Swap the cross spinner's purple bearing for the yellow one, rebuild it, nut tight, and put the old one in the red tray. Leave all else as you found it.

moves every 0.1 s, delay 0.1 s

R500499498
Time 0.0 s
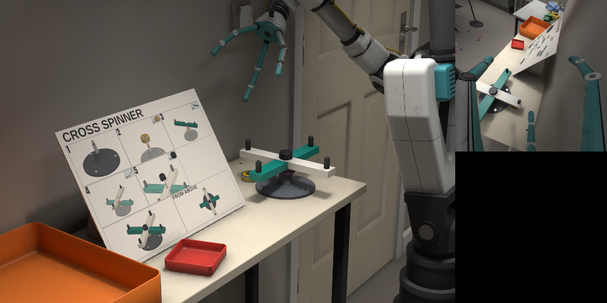C519 R512600682460558429421518559175t500404700i583548700m417548700e614613732

B497504500
B491516500
B482530500
B476540500
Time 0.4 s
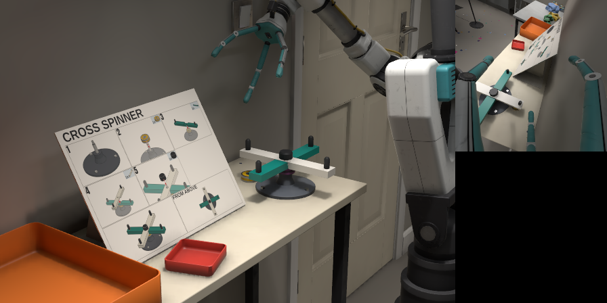C519 R513601677460558429421518559175t500404700i583548700m417548700e613613726

B474542500
B478537500
B486523500
hold
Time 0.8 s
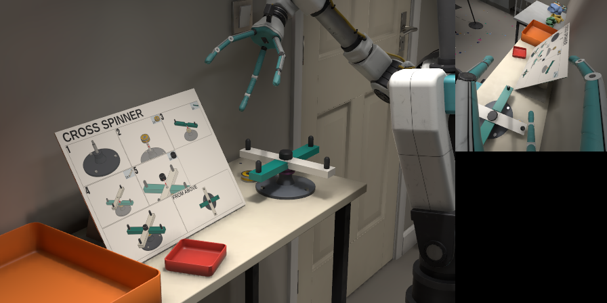C519 R509600655461559430421517559175t500404700i583548700m417548700e611613708

hold
hold
hold
hold
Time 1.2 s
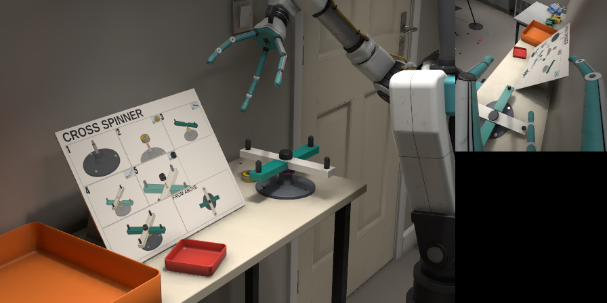C519 R511601659460558429421518559175t500404700i583548700m417548700e613613709

hold
hold
hold
hold
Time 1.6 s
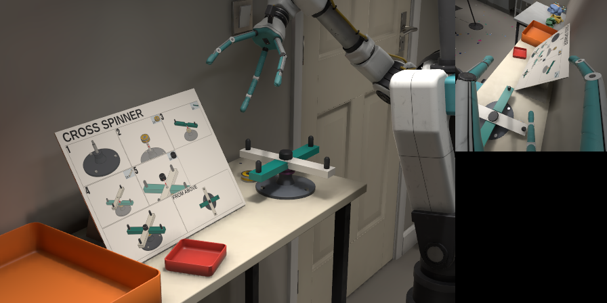C519 R510600658461558429421518559175t500404700i583548700m417548700e612613709

hold
R496489493504501509500t500501500i499499500m501499500
R492479487509503519500t500507500i494497500m506497500
R486466479514505532500t500512500i490494500m510494500
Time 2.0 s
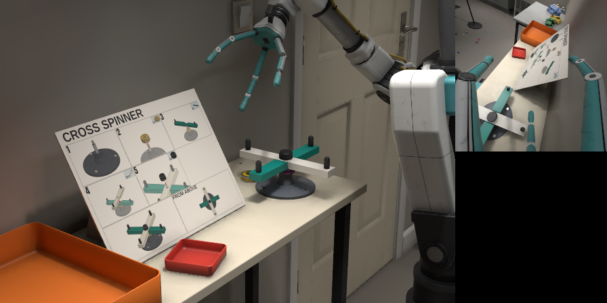C519 R509598657456557431420510560174t500407700i581546700m419546700e613613709

R483458474518506540500t500511500i490495500m510495500
R481452470521507546500t500511500i491495500m509495500
R481449468522507549500t500511500i491495500m510495500
R483447466522506550500t500511500i491494500m509494500
